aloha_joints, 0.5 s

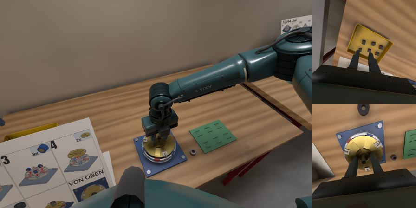R joints 95 22 -117 106 -93 65 -111, 397 -63 92, 1 0 -100, 25 -97 0, 36. L joints 102 68 -114 78 97 -78 34, 479 491 167, 2 0 -100, 44 -90 0, 26. Torso joints 485. Base. Head -8 45. Camera 110 -11 565, 70 -10 -71, -14 -99 0
[1.782, 1.193, -1.983, 1.355, 1.688, -1.364, 0.588, 0.23, 1.661, 0.390, -2.034, 1.854, -1.619, 1.135, -1.936, 0.33, 0.485, 0.000, 0.000, 0.000, -0.136, 0.789]

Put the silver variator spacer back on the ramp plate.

[1.779, 1.194, -1.980, 1.357, 1.685, -1.363, 0.591, 0.23, 1.783, 0.532, -2.017, 1.988, -1.543, 1.189, -1.981, 0.33, 0.486, 0.000, 0.000, 0.000, -0.135, 0.789]
